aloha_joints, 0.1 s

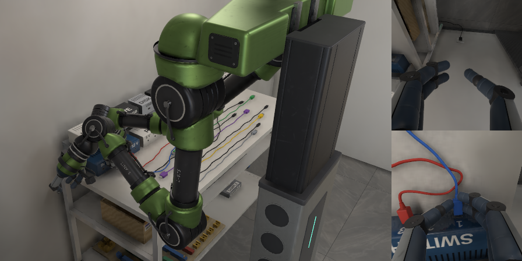R joints -22 35 52 -33 -100 -72, 618 -50 813, -3 8 -100, -3 100 8, 7, tips 0 -13 144, 12 9 146, -12 14 147. L joints -3 -4 129 -41 -99 -95, 492 276 971, 43 -1 -90, 1 100 0, 24, tips 0 21 145, 12 -20 147, -12 -20 147. Torso joints 642. Base. Camera -380 852 1764, 49 -70 -51, -81 -59 3
[-0.047, -0.067, 2.253, -0.721, -1.723, -1.656, 0.19, 0.000, 0.021, 0.145, 0.012, -0.020, 0.147, -0.012, -0.020, 0.147, -0.391, 0.610, 0.906, -0.572, -1.753, -1.255, 0.06, 0.000, -0.013, 0.144, 0.012, 0.009, 0.146, -0.012, 0.014, 0.147, 0.642, 0.000, 0.000, 0.000]

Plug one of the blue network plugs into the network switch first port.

[-0.047, -0.064, 2.249, -0.721, -1.722, -1.656, 0.19, 0.000, 0.021, 0.145, 0.012, -0.020, 0.147, -0.012, -0.020, 0.147, -0.384, 0.645, 0.847, -0.571, -1.726, -1.244, 0.00, 0.000, 0.005, 0.136, 0.012, -0.005, 0.139, -0.012, -0.003, 0.140, 0.642, 0.000, 0.000, 0.000]
